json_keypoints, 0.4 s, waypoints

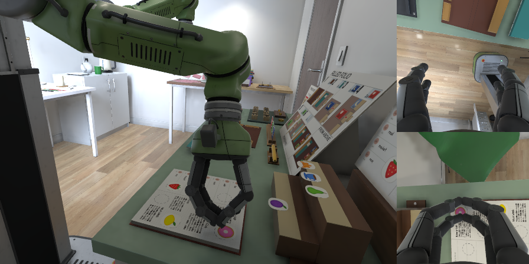R 526 -196 49, 6 -38 -92, -98 14 -12, 0, tips 18 -7 143, 18 4 141, -18 5 142, -18 -6 142. L 336 410 227, 0 0 -100, 0 -100 0, 126, tips 18 74 147, 18 -74 147, -18 -74 147, -18 74 147. Base. Camera 522 -475 284, -12 94 -33, 99 14 5
{"right": {"points": [519.0, -149.9, 159.9, 535.9, -197.2, 50.5, 516.2, -194.4, 48.1], "thumb": [18.4, -6.9, 142.6], "index": [18.4, 4.2, 141.2], "middle": [-18.4, 4.7, 142.0], "ring": [-18.4, -6.2, 142.4]}, "left": {"points": [336.2, 409.7, 347.3, 335.8, 336.6, 227.3, 335.9, 482.7, 227.3], "thumb": [18.4, 74.0, 146.6], "index": [18.4, -74.1, 146.5], "middle": [-18.4, -74.1, 146.5], "ring": [-18.4, 74.1, 146.5]}, "base": [0.0, 0.0, 0.000]}

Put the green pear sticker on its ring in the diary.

{"right": {"points": [542.8, -112.3, 189.3, 605.2, -166.6, 100.6, 575.1, -162.4, 83.6], "thumb": [18.4, -14.9, 146.6], "index": [18.4, 15.7, 147.0], "middle": [-18.4, 14.7, 146.1], "ring": [-18.4, -15.6, 146.9]}, "left": {"points": [336.2, 410.0, 347.1, 336.0, 337.0, 227.1, 336.2, 483.1, 227.1]}}
